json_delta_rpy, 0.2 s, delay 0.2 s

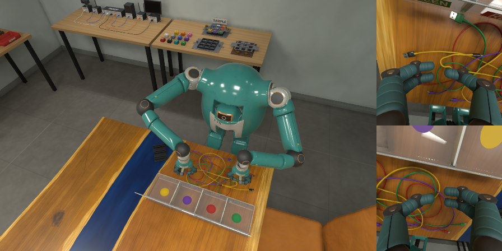R 437 -137 818, -1 1 -100, 25 -97 -1, 16, tips 0 -17 129, 12 16 131, -12 16 131. L 380 154 820, 0 0 -100, 13 -99 0, 17, tips 0 18 129, 12 -16 131, -12 -16 131. Base. Camera 1056 182 2017, -60 -28 -75, -37 93 -4

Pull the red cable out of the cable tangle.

{"right": {"position": {"x": -0.3, "y": 4.5, "z": -4.6}, "rotation": {"roll": 1.5, "pitch": 0.6, "yaw": 1.8}, "grip": 0.22}, "left": {"position": {"x": -2.0, "y": -8.2, "z": 0.6}, "rotation": {"roll": 0.0, "pitch": -0.1, "yaw": -13.9}}}
